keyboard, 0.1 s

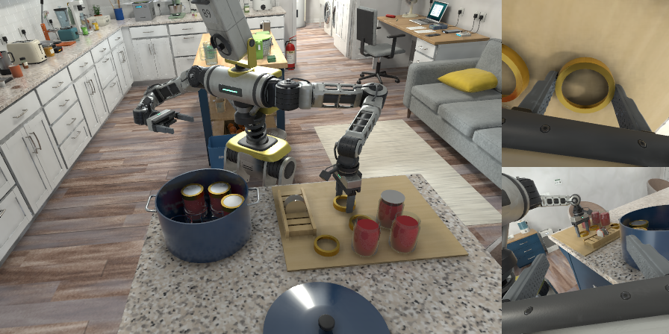R -297 535 1190, 86 0 -51, -51 -1 -86, 104. L 263 728 921, 0 100 0, -19 0 98, 71. Base. Camera 1664, -3 53 85, 100 7 0

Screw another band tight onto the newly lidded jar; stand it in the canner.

L> r6 x10
